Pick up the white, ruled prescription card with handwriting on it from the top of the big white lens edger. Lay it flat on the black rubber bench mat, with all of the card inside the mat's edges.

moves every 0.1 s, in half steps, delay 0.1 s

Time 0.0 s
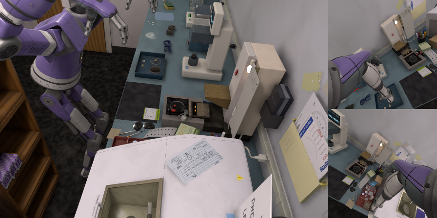C544 R464593425500600500600500491096t515488623i521606624m504606625r487607622e388596413 L485607517500600500400500508096t515512623i521394624m504394625r487393622e466578592

hold
Rm500498500
Ri498500500m500481499r500489501
Ri496500500m500456485r500458494
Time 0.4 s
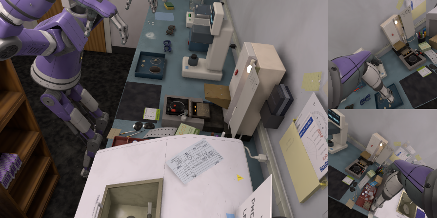C544 R464593425500600500600500491096t515488623i521606624m504605625r487606622e388596413 L485607517500600500400500508096t515512623i521394624m504394625r487393622e466578592

Ri495500500m502445462r502437467
Rm502459456r503450448
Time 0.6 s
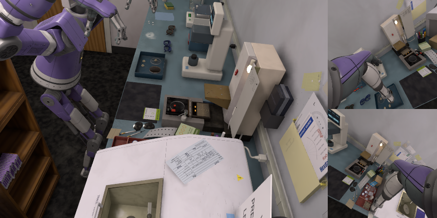C544 R464593425500600500600500491086t515488623i518605624m504572617r487576620e388596413 L485607517500600500400500508096t515512623i521394624m504394625r487393622e466578592

Ri498500500m502483469r502478458
Rr501496480
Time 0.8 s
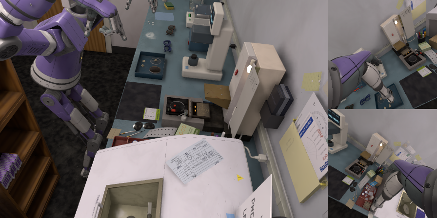C544 R464593425500600500600500491072t515488623i516604624m506545585r490540581e388596413 L485607517500600500400500508096t515512623i521394624m504394625r487393622e466578592

Rm500499494r500499493
Ri500499500m500500496r500501494
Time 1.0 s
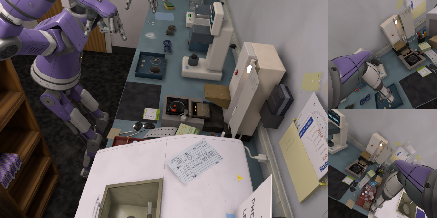C544 R464593425500600500600500491072t515488623i516605624m506544578r490540572e388596413 L485607517500600500400500508096t515512623i521394624m504394625r487393622e466578592

R506506495510508503500t500506501i500494501r500501496
R511514489525518509500t500511501i500489501
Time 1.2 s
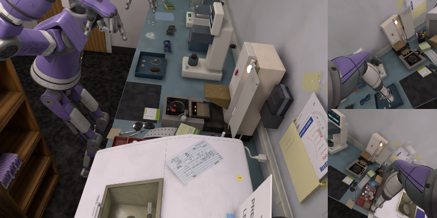C544 R464593425500600500600500491071t515488623i515605624m506543576r490539568e388596413 L485607517500600500400500508096t515512623i521394624m504394625r487393622e466578592

R520524480544530515500t500512501i500486501
R529534471561544523500t500513500i500486500
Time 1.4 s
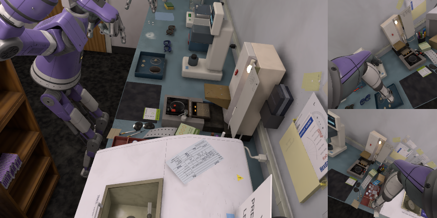C544 R465595424496599513598506483059t515496624i516596625m506544575r490540566e389596412 L485607517500600500400500508096t515512623i521394624m504394625r487393622e466578592

R534542464572550530500t500513500i500487500
R534546464574550534500t500513500i500487500
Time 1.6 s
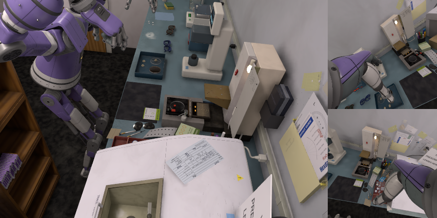C544 R468599422491592538593521469047t515504624i516587625m506544575r490540566e392597411 L485607517500600500400500508096t515512623i521394624m504394625r487393622e466578592

R530546466570548536500t500513500i500488500
R529548469571548540500t500511500i500488500
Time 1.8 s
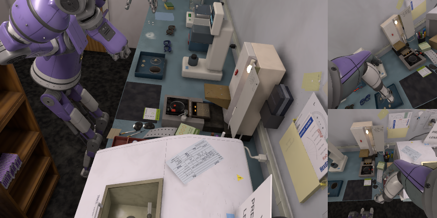C544 R472603419490576564582543462034t515512624i516579625m506544575r490540566e395598410 L485607517500600500400500508096t515512623i521394624m504394625r487393622e466578592

R527548469571546544500t500509500i500495500
R529548469572546546500t500508500i500496500
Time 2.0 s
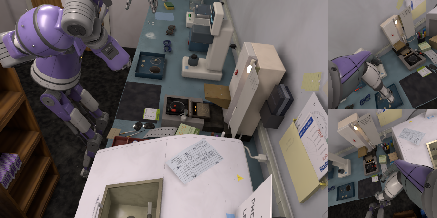C544 R474606417491561578571559462026t515517624i516573625m506544575r490540566e399600409 L485607517500600500400500508096t515512623i521394624m504394625r487393622e466578592

R527546471570544549500t500501500i500496500
R525546473568542549500t501510498i501485497m500500498r500500498
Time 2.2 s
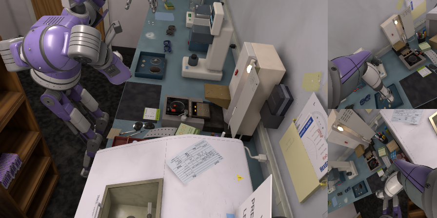C544 R477610414498537593553579470020t515522624i516571625m506544574r490540566e403603407 L485607517500600500400500508096t515512623i521394624m504394625r487393622e466578592

R521544473566542551500t500502500i499498500m501500500r500500499
R521544473567542555500t500510498i500493498m500500499r500500499
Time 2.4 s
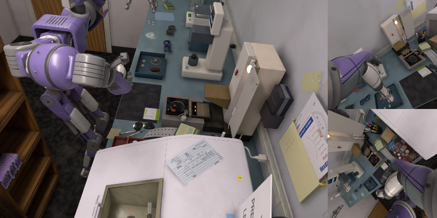C544 R481615411512507599529595490011t516527624i516562624m506544573r490540565e407607406 L485607517500600500400500508096t515512623i521394624m504394625r487393622e466578592

R519542474567540555500t499498501i499506502m500500501r500500501
R519542474567540557500
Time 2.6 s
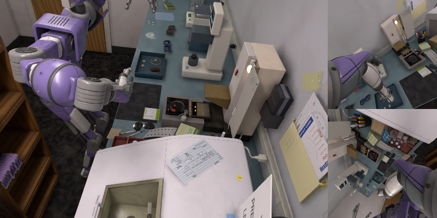C544 R483618408524491597514599506010t515528624i516563624m507544574r490540565e409611404 L485607517500600500400500508096t515512623i521394624m504394625r487393622e466578592

R517538474563540557500
R517534476563538557500i500502500e483536492
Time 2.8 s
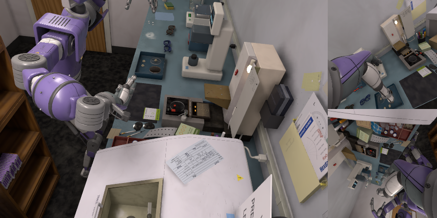C544 R487623404546471584492593536013t515527624i515567626m506544574r490540566e409616403 L485607517500600500400500508096t515512623i521394624m504394625r487393622e466578592

R517530476563538559500e477520496
R517528474563540559500e474498499
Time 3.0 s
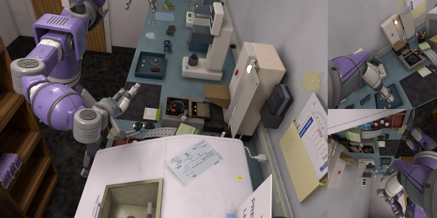C544 R490626401564465568480578559015t515526625i515567626m506544574r490540566e407620402 L485607517500600500400500508096t515512623i521394624m504394625r487393622e466578592

R517526472563540559500e474478505
R515524468561540560500e481462508
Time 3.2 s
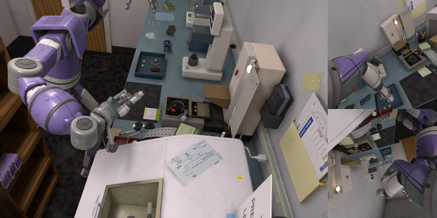C544 R492629397581467549476557579015t515526625i515568626m506544574r490540566e404620402 L485607517500600500400500508096t515512623i521394624m504394625r487393622e466578592

R516524466563542559500
R516520464565544557500
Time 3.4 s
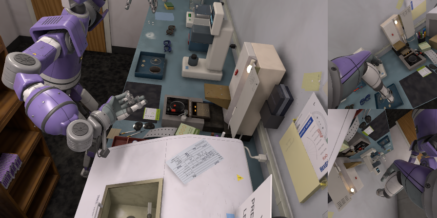C544 R494632393593478529479531593015t515526625i515568626m506544574r490540566e402616403 L485607517500600500400500508096t515512623i521394624m504394625r487393622e466578592

R516518462563544555500
R518514460565546555500
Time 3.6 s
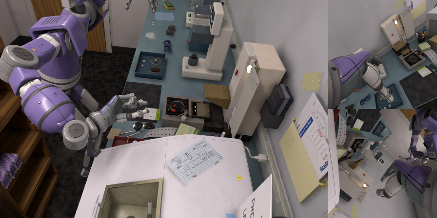C544 R496635388599493509491505599015t515526625i515568626m506544574r490540566e400612404 L485607517500600500400500508096t515512623i521394624m504394625r487393622e466578592

R519512458564548551500
R519510454566550549500
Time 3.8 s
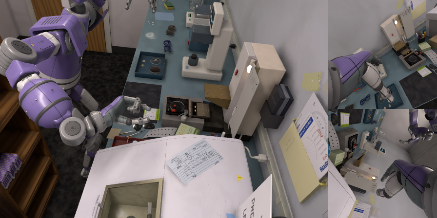C544 R498636384600508496505487599015t515526625i515568626m506544574r490540566e399607406 L485607517500600500400500508096t515512623i521394624m504394625r487393622e466578592

R517510450567552545500
R518508446567552541500e521454522
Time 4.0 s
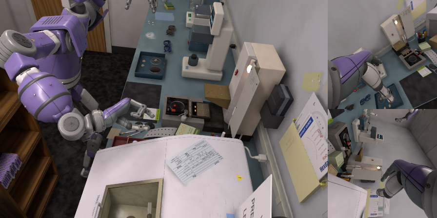C544 R500639377592534480533461586015t515526625i515568626m506544574r490540566e399602408 L485607517500600500400500508096t515512623i521394624m504394625r487393622e466578592

R518508444568554535500e530460519
R517506440570556530500e538466518
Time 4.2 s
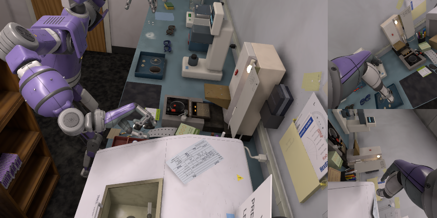C544 R502641371581553474555448565015t515526625i515568626m506544574r490540566e401597410 L485607517500600500400500508096t515512623i521394624m504394625r487393622e466578592

R517506438571554524500e544474515
R517506434572556518500e556482512
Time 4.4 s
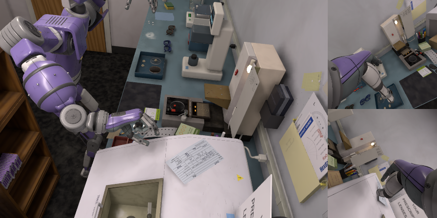C544 R503642364569568474572441538015t515526625i515568626m506544574r490540566e405594412 L485607517500600500400500508096t515512623i521394624m504394625r487393622e466578592

R513506438566550513500
R511506451551540506500
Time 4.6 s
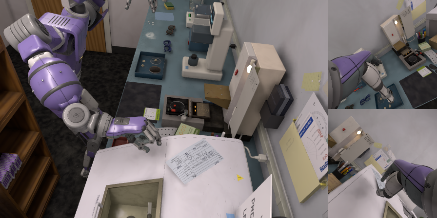C544 R504643359562576479579440513015t515526625i515568626m506544574r490540566e411591413 L485607517500600500400500508096t515512623i521394624m504394625r487393622e466578592

R507502471530524501500
R503500488
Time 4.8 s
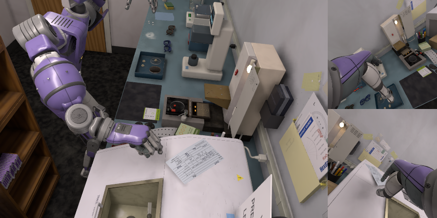C544 R504644354556581486581442489015t515526625i515568626m506544574r490540566e416591414 L485607517500600500400500508096t515512623i521394624m504394625r487393622e466578592

hold
hold
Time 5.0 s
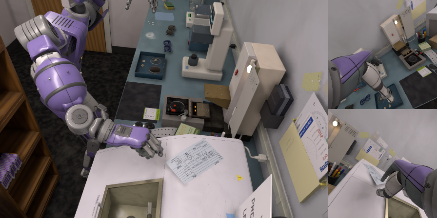C544 R505644352556582488580442482015t515526625i515568626m506544574r490540566e417592414 L485607517500600500400500508096t515512623i521394624m504394625r487393622e466578592

hold
R506508497
R513516494500500502500
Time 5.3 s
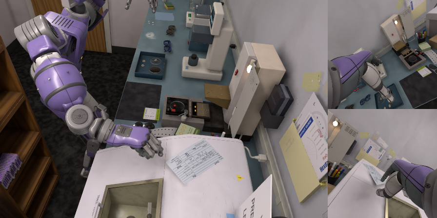C544 R505644352556582488580442482015t515526625i515568626m506544574r490540566e417592414 L485607517500600500400500508096t515512623i521394624m504394625r487393622e466578592

R523522491
R533522488
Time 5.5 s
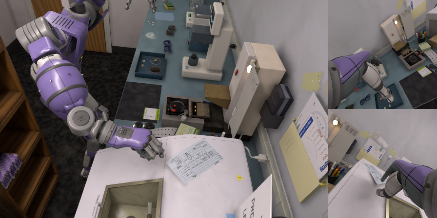C544 R506646352556582488580443482015t515526625i515568626m506544574r490540566e419593413 L485607517500600500400500508096t515512623i521394624m504394625r487393622e466578592

R531518490
R526510495
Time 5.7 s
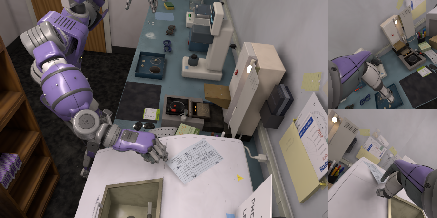C544 R509648351555582488580443482015t515526625i515568626m506544574r490540566e422596412 L485607517500600500400500508096t515512623i521394624m504394625r487393622e466578592

R522500496500500496500
R518494496497500494500
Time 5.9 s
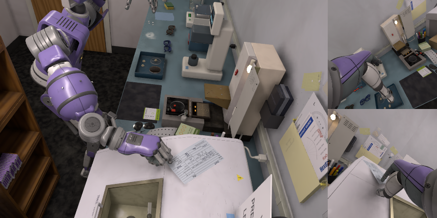C544 R512649350555582488580443482015t515526625i515568626m506544574r490540566e424598412 L485607517500600500400500508096t515512623i521394624m504394625r487393622e466578592

R512496499496500484500
R506496499495500472500e464528480
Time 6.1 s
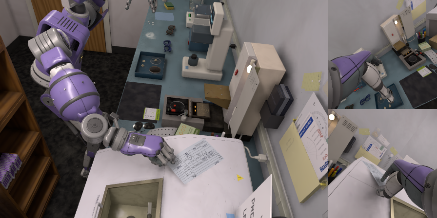C544 R514649350557581488580442483015t515526625i515568626m506544574r490540566e425600411 L485607517500600500400500508096t515512623i521394624m504394625r487393622e466578592

R502498500492500469500
R504498500492500467500t501500500
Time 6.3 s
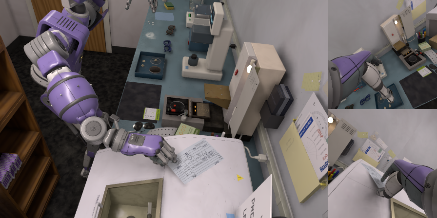C544 R515648350564575486573434484015t514526624i515568626m506544574r490540566e422602409 L485607517500600500400500508096t515512623i521394624m504394625r487393622e466578592

R506498499492500469500
R506500499494500468500
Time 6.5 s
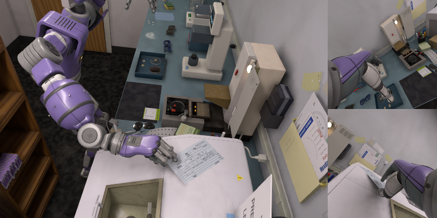C544 R516647349573566484565425486015t515526624i515568626m506544574r490540566e417607406 L485607517500600500400500508096t515512623i521394624m504394625r487393622e466578592

R508498499495500472500
R510496499496500478500
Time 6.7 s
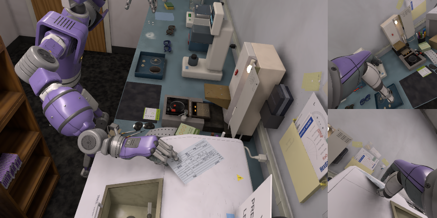C544 R517646349580557482556418488014t515527624i515568626m506544574r490540566e414613404 L485607517500600500400500508096t515512623i521394624m504394625r487393622e466578592

R512496497496500486500t500498500
R514494496497500492500
